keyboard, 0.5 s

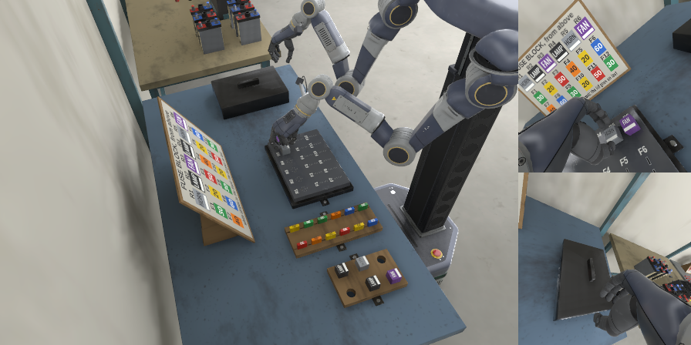R 20 825 1309, 0 100 -1, -96 0 30, 30, tips 15 25 124, 21 69 125, 4 69 125, -12 70 122, -28 72 109. L 11 909 933, -1 100 1, 96 1 30, 30, tips 14 -24 124, 23 -69 125, 7 -69 125, -10 -43 56, -22 -42 51. Base. Camera 993, -6 75 66, 100 8 0

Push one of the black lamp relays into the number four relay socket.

L> d28 r13 s97 z5 thumb 0 1 0 index 0 -2 0 middle 0 -2 0 ring 0 4 6 little 0 1 6
